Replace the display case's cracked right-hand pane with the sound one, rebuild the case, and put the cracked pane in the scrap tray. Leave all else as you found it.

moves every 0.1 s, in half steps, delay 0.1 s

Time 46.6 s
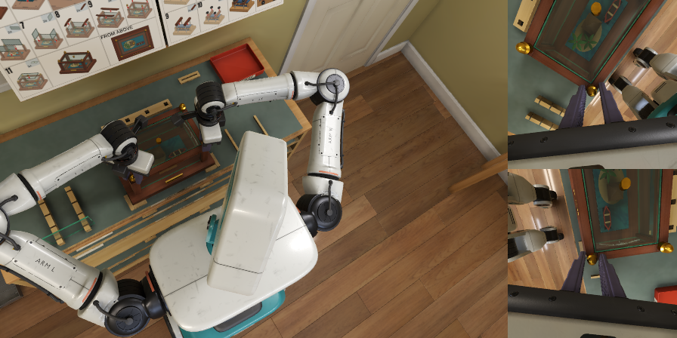C568 R508769364500600500497500600027e582700377 L459769334500600500589500453026e408689281

R500500500500606500500 L500500500500606500500
R500500500500606500500 L502500500500606500500
R500500500500606500500e499478492 L500502500500606500500e494518503
R500500500500606500500 L498500500500606500500
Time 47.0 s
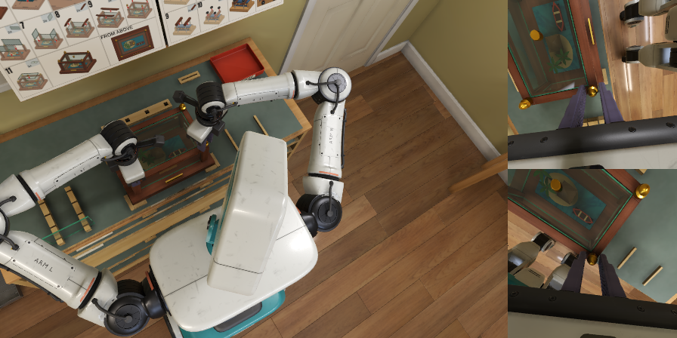C568 R508769364500600500562500578027e582698376 L459769334500600500537500407026e407692281

R498498500500606500500 L500500498500606500500
R500500500500606500500 L500500500500606500500e496516503
R500500500500606500500 L500500502500608500500
R500500500500606500500 L500500500500608500500
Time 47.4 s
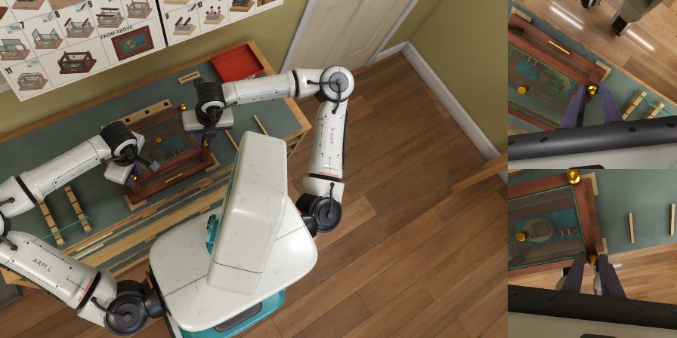C568 R508769364500600500600500499027e582693374 L459769334500600500450500414026e405697282

R500500500500606498500e495474489 L500502498500606500500e497514504
R500500500500606498500 L500500500500606500500
R500500500500606500500 L500498500500606500500
R500500500500606500500 L500500500500606500500
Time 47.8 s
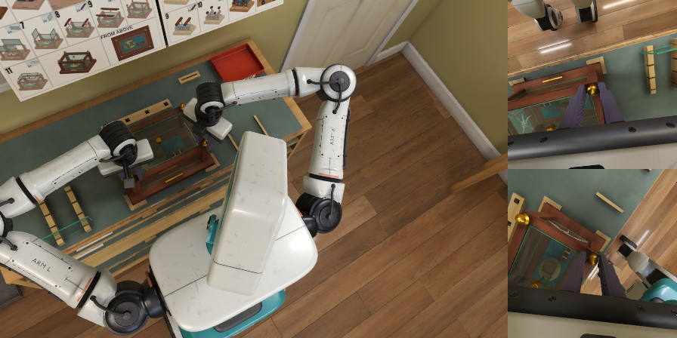C568 R508769364500600500569500428027e582688372 L459769334500600500403501476026e404701282

R500500500500600500500 L500502500500598502500e499512506
R500498500500562500500 L500500500500562500500
R500500498500522500500 L500500500500522500500
hold
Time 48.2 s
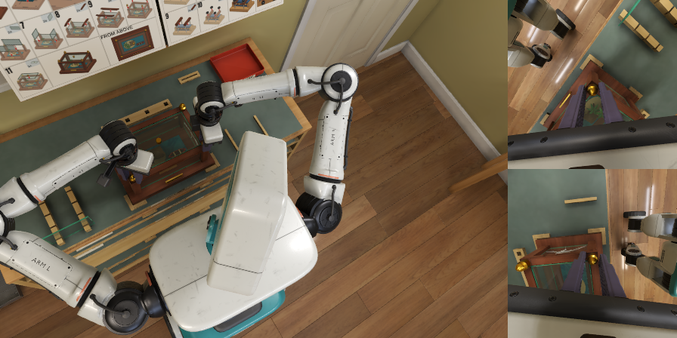C568 R508769364500600500527500404027e581685371 L459769334500600500403500524026e404703283

R500500500500498500474 L500500500500500500474
hold
R500500500500500500500
hold
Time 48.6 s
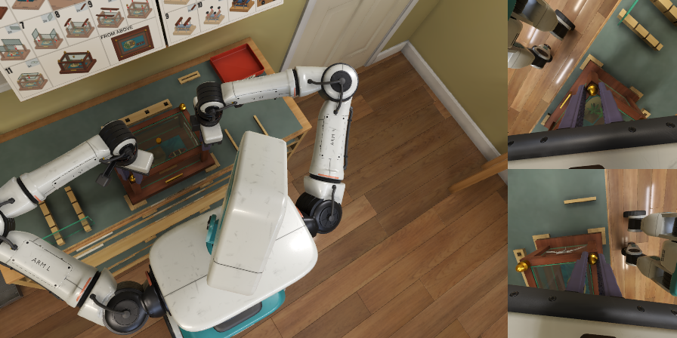C568 R508769364500600500528500404019e581685371 L459769334500600500403500524023e404703283

hold
hold
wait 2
R500500500500456500500 L500500500500454500500
R500500500500410500500 L500500500500410500500e504486499
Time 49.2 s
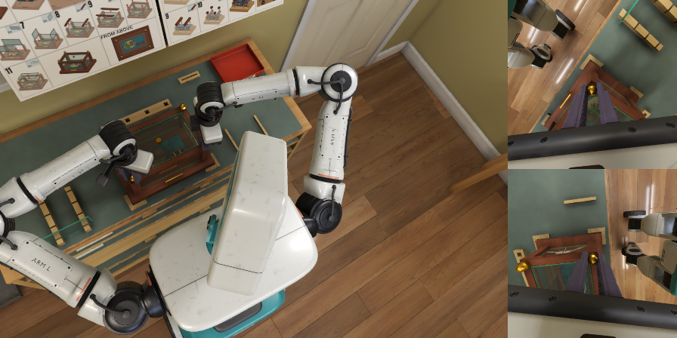C568 R508769364500600500532500405019e581685371 L459769334500600500402500520019e404703283

R500500500500394500500 L500500500500396502500
R500500502500394500500e503518508 L500500500500394500500e506480499
R500500500500394500500 L500500500500394500500
R500500500500394500500 L500500500500394500500
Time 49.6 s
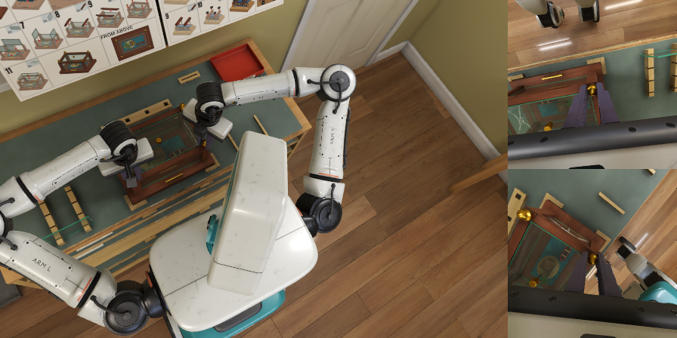C568 R508769364500600500594500465019e582690374 L459769334500600500423500436019e405698282

R500500500500394500500 L500500500500394500500e506480497
R500500500500394500500 L500500500500392500500
R500500500500394500500e503516506 L500500500500392500500
R500500500500394500500 L500500500500394500500
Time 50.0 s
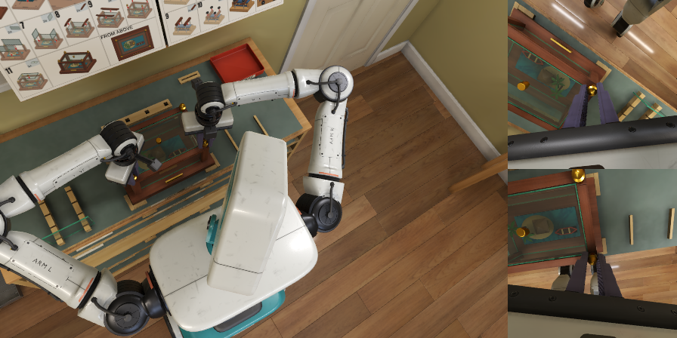C568 R508769364500600500590500543019e582695375 L459769334500600500493500400019e406695281

R500500500500392500500 L500500500500394498500
R500500500500392500500 L500500500500394498500e507480495
R500500500500394500500 L502500500500394500500
R500500500500394500500e501512504 L502500500500394500500
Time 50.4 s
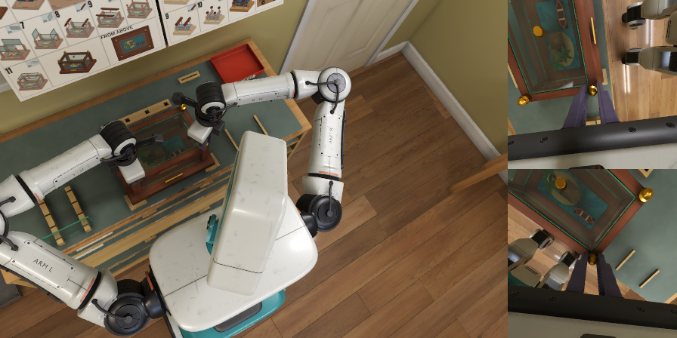C568 R508769364500600500540500592019e582698376 L459769334500600500559500419019e407692281

R500500502498394500500 L500500500500394498500
R500500500500394500500 L500500500500394498500e511478493
R500500500500394500500 L502500500500394500500
R500500500500394500500e497514504 L502500500500392500500
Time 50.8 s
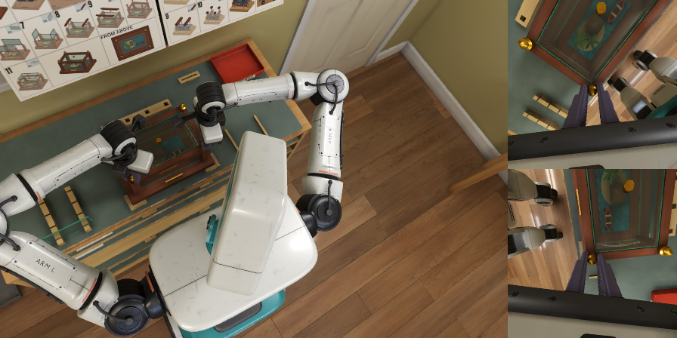C568 R508769364500600500453500588019e582703378 L459769334500600500600500497019e410686280

R500500500500394500500 L500500500500392498500
R500500500500392500500 L500500500500394498500
R500500500500392500500e498508502 L502500502500394500500e517472496
R500500500500394500500 L502500502500394500500
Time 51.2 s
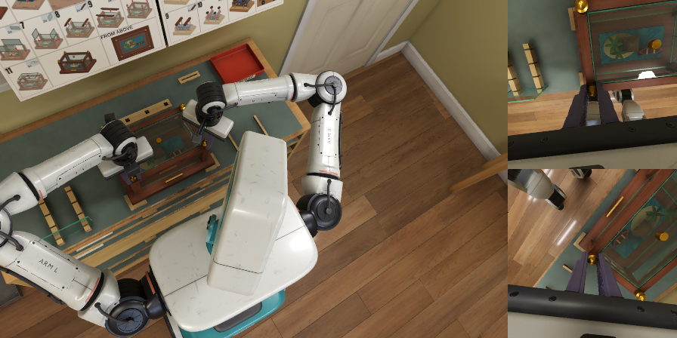C568 R508769364500600500404500527019e582705378 L459769334500600500571500570019e413680279

R500500500500394500500 L500500500500394500500
R500500500500394498500 L500500500500394500500
R500500500500394498500 L500500500500394500500e525468495
R500500500500400500500 L500500500500402500500
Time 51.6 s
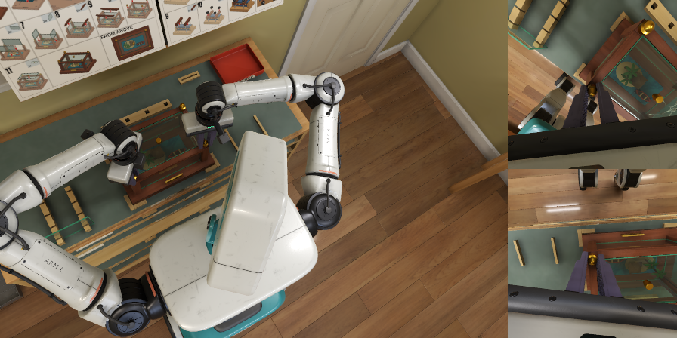C568 R508769364500600500414500449019e581708379 L459769334500600500499500600019e417674278

R500500500500438500500 L500500500500438500500
L500500500500478500500
R500500500500498500500
hold
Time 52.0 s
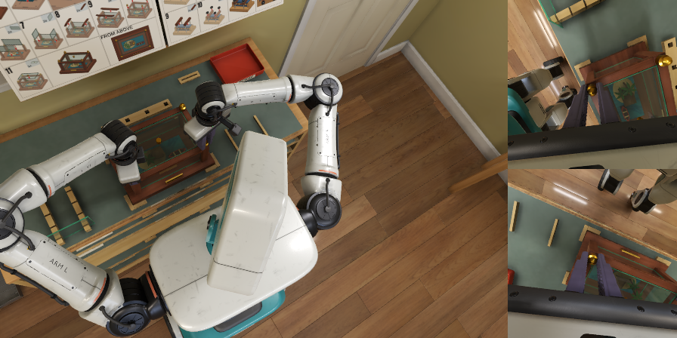C568 R508769364500600500431500428019e581709379 L459769334500600500471500596019e419672278

hold
R500496500 L500498500
R500492500 L500494500
R500490500 L500490500
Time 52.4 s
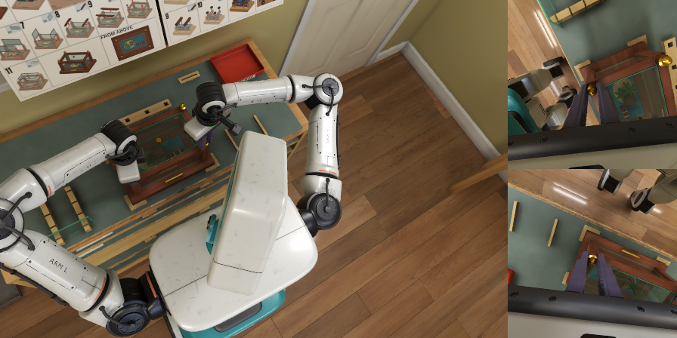C568 R508768364500600500431500428019e581709379 L459768334500600500472500596019e419672278

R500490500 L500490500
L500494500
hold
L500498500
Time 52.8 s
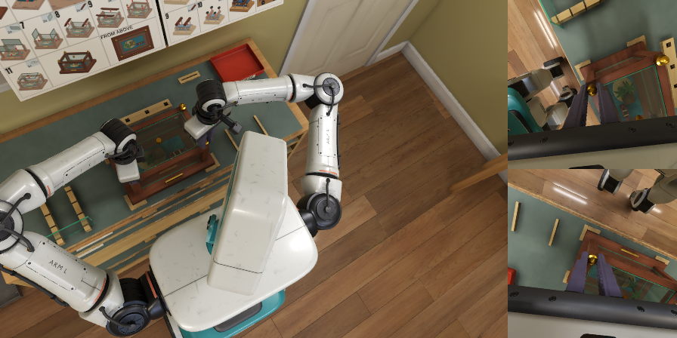C568 R508767364500600500431500428019e581708379 L459767334500600500472500596019e419671277

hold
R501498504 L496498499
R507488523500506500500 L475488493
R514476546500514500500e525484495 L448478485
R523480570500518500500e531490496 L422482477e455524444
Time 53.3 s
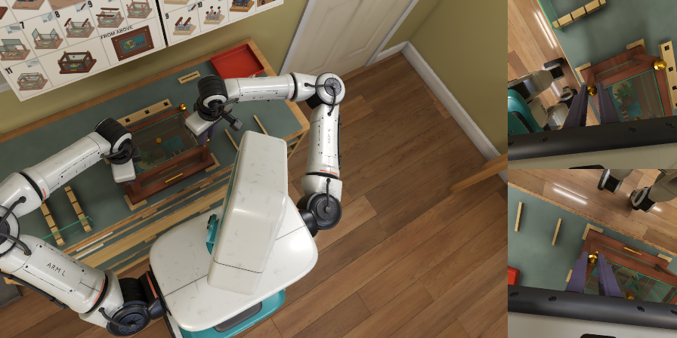C568 R510764369500600499427500432019e584707379 L453764333500600500472500596019e416672272

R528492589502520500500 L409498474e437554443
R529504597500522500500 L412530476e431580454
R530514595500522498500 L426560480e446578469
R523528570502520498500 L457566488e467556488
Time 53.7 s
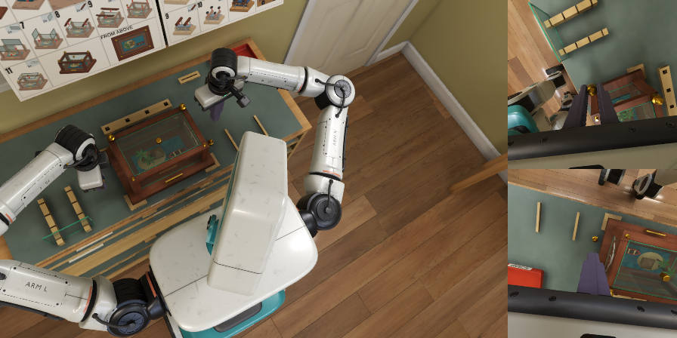C568 R516764389500600499417499444000e590709378 L435770328501600500472500596019e402687261

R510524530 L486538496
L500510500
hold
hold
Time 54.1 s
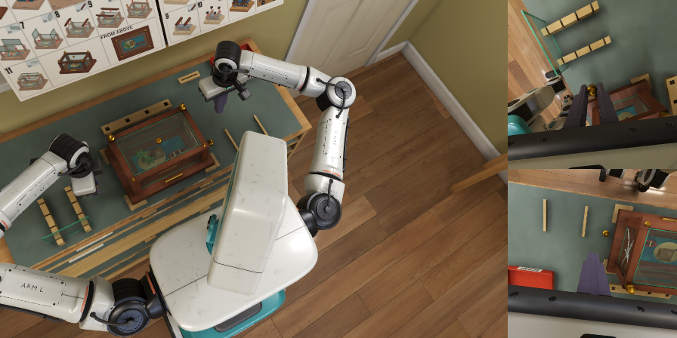C568 R518767393500600500415500448000e591710378 L433775327500600500472500596019e401690262

R500502500500504500534 L500506500
R499518492498530502500 L498530500
R496534483496558503500 L496560499e485540510
R495544479495576505500 L498586500
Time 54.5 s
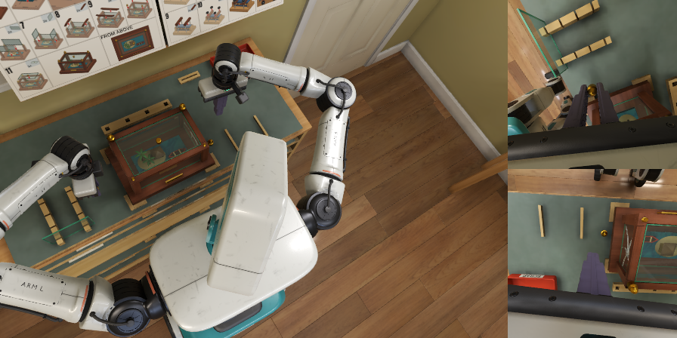C568 R517771391499600499405498468002e591712378 L433782327500600500472500596019e399694263

R493548477495586505500 L498598500e485556520
R493550475491590505500 L500588500e488556517
R493550477489592505500 L500570500
R493550475490592503500 L500544500
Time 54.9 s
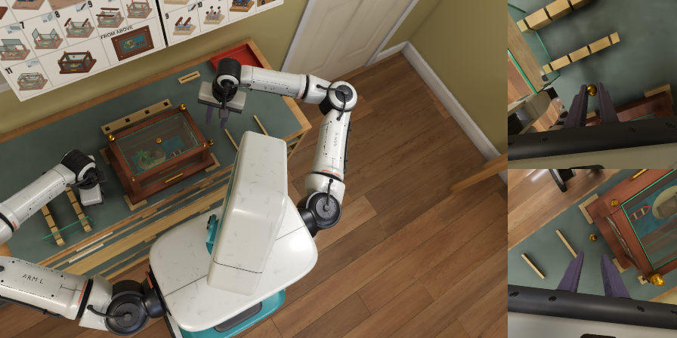C568 R516781387494600496404495526034e594715378 L433799327500600500472501596019e397703266

R495550475490588503500 L500524500
R495546479490582503500e512514498
R496538481490570503500 L500502500500500500516
R497522490492540501500
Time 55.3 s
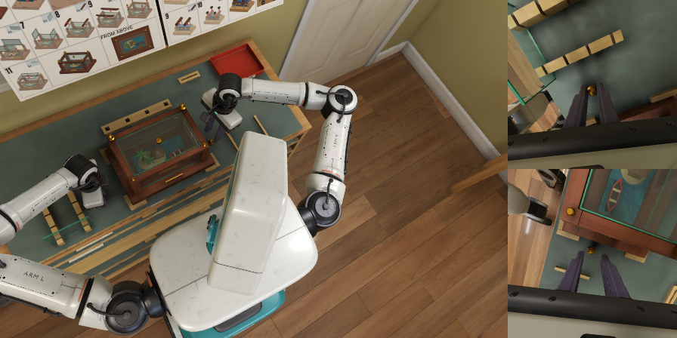C568 R515792381488599493443499582034e597720378 L433804327500600500472500596019e397706268

R499508496496514499500
R498498500500502500500
hold
hold
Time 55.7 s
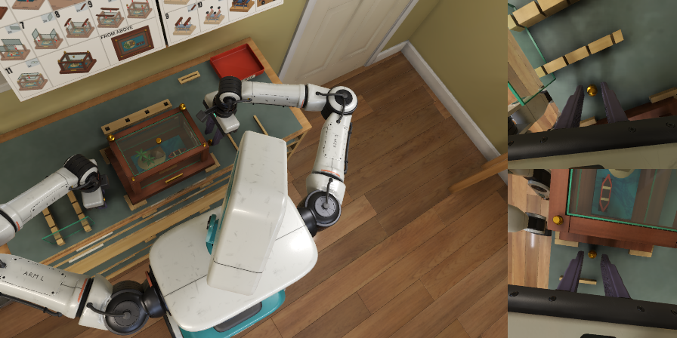C568 R514793381488599493448500585034e597721378 L433804327500600500472500596035e397706268

hold
hold
R498522500
R498544500
R500550500
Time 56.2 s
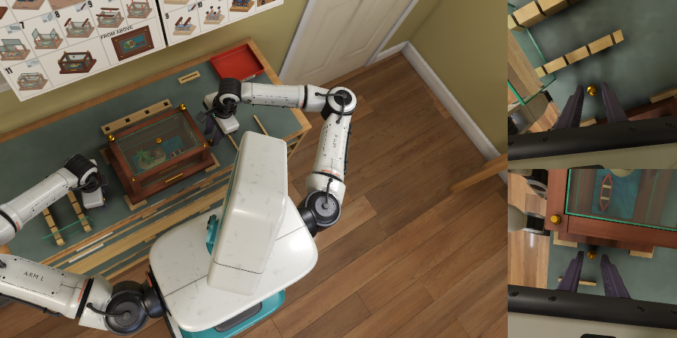C568 R514797381488599493448500585034e596723378 L433804327500600500472500596035e397706268

R500544500
R500526500
hold
hold
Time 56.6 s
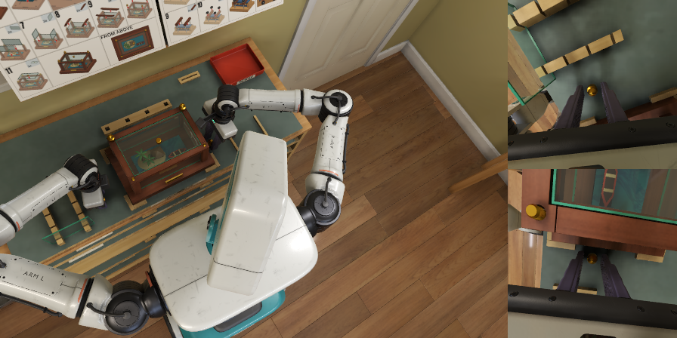C568 R514803381488599493448500585034e596726378 L433804327500600500472500596035e397706268

R500500498500500500466
hold
R500500500
hold
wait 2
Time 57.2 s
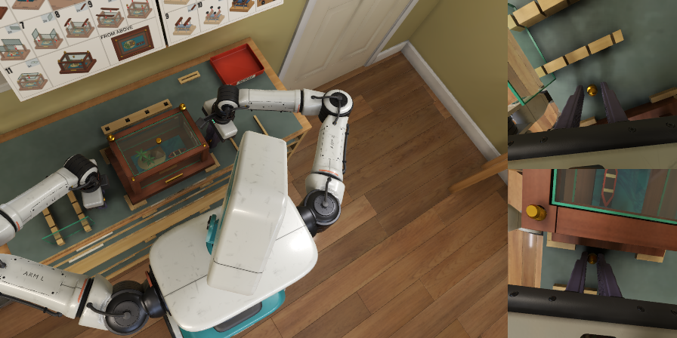C568 R514803381488599493448500585019e596726378 L433804327500600500472500596035e397706268

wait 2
R503478510
R505458525
R513466556
R520490579
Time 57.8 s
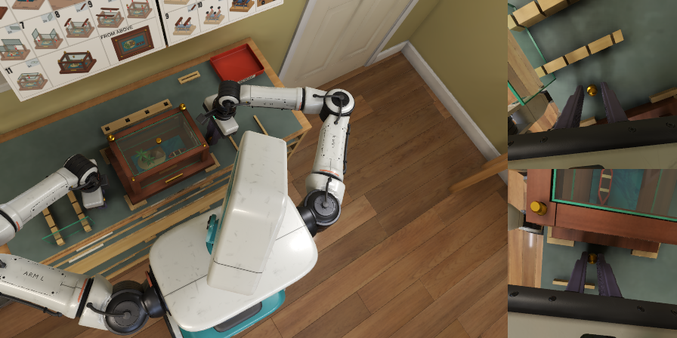C568 R515799383488599493448500585019e597724378 L433804327500600500472500596035e397706268

R517514569
R511530542
R506530519 L500500498
R501520506
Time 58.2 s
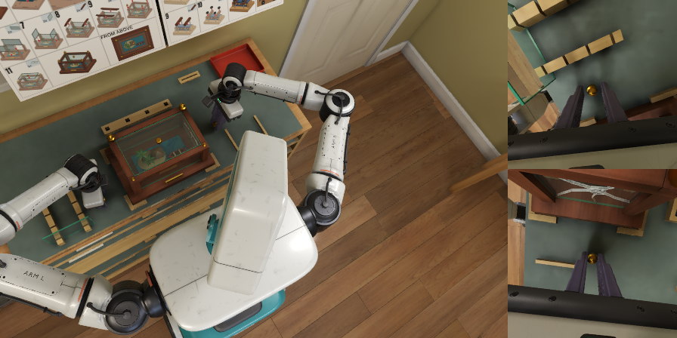C568 R518801397488599492448501585019e597725378 L433804327500600500472500596035e397706268

R498510500
R498504498500500500516
hold
hold
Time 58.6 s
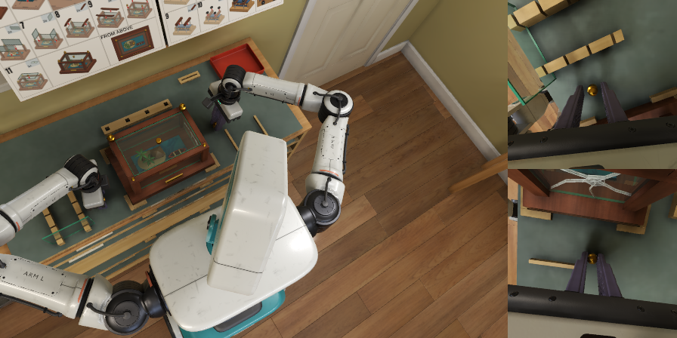C568 R518803397488599493448500585019e596726378 L433804327500600500472500596035e397706268

hold
hold
hold
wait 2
R502468500500510498500 L500478500500538500500
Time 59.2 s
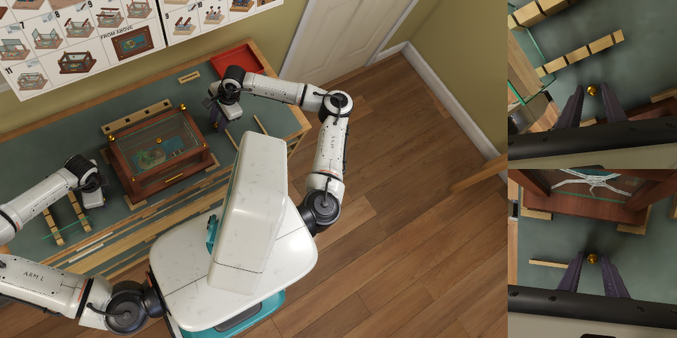C568 R518803397488599493448500585035e596726378 L433804327500600500472500596035e397706268

R502436502501520496500e502466502 L500454500500576500500
R500414500501524494500e496456501 L500440500500594500500e501490490
R502408500499528494500e494456501 L500438500500602500500e502480484
R500404500499530494500 L500436500500608500500e502476482
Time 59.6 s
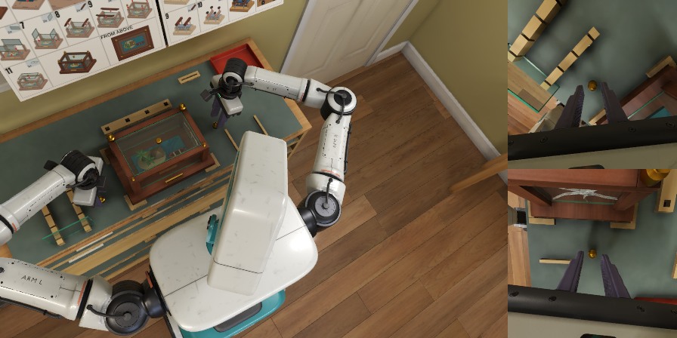C568 R518792398490599494459501591035e596720378 L433795327500600500518500598035e397704265

R500404500499530494500 L500436500500608500500e502482484
R492404499501532494500 L500436500500606500500e502486488
R482410500501534492500 L500436500500606500500e502486488
R454432494501536492500 L500438500500608500500e503486492
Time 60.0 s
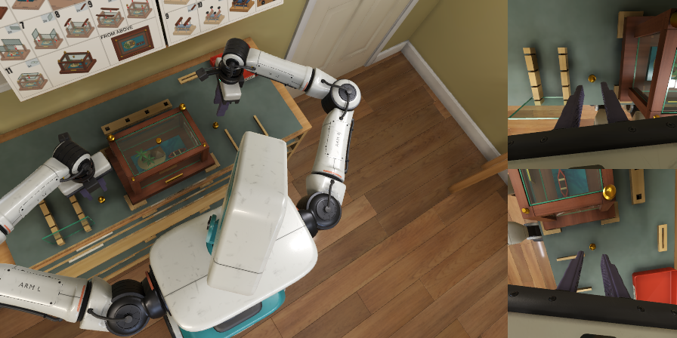C568 R517768397493600497485502599035e592708378 L433780327500600500589500547035e397699261

R429456490501536492500 L500440502500608500500
R413480488503534494500 L501444508500606500500
R409494488503530494500 L502450514498606500500
R419500489503526496500 L505460523498608500500e509488523
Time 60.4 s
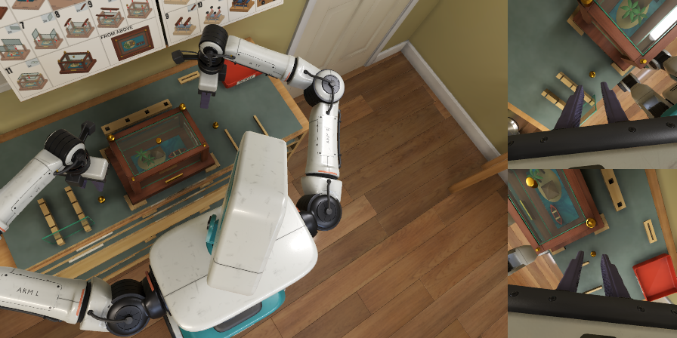C568 R501760395498600499511501599035e572703378 L433767328500600500595500468035e398697262

R435502491502520498500 L506468531500608500500
R462500495502512500500 L509476540500606500500
L512486548500606500500
L513494556500608500500e517502553
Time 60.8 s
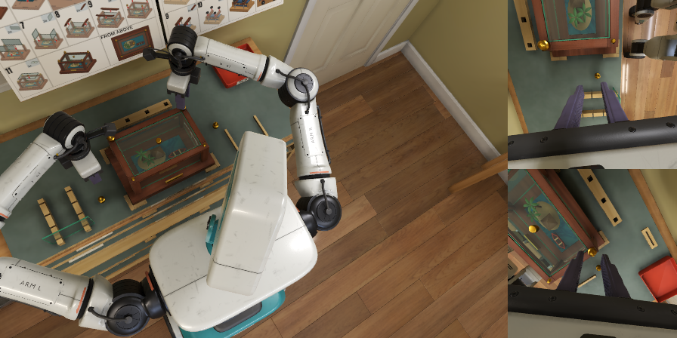C568 R490760394500600500523500597035e562702376 L434760334500600500551500414035e400696268

L512500560500608500500e521502555
L514500562502606500500e521510557
L514500562502606500500e523510556
L514500562502608500500e527510556
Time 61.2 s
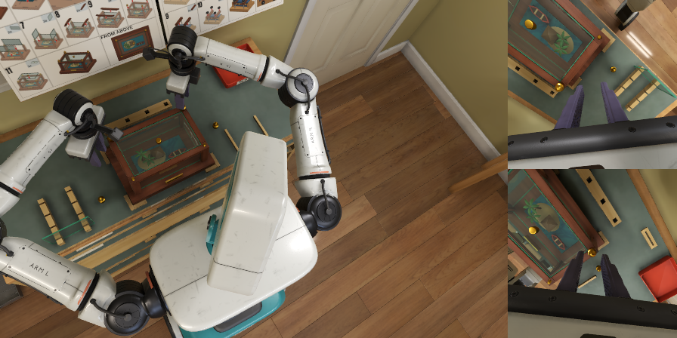C568 R490759394500600500524500597035e562702376 L438759349500600500463500407035e405698283

L514502562500606500500e529512554
L512500558500598500500e530512550
L509500550502584500500e527508540
L504500529502550500500
